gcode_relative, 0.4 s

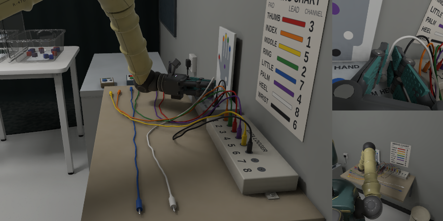R 916 -177 886, 56 -83 0, -83 -56 0, 10. Base. Camera 242 -920 1219, 52 76 -38, 83 -56 0

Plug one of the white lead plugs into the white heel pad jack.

G91 G1 X-0.8 Y0.1 Z-6.0 A0.0 B0.0 C0.0 S0.3
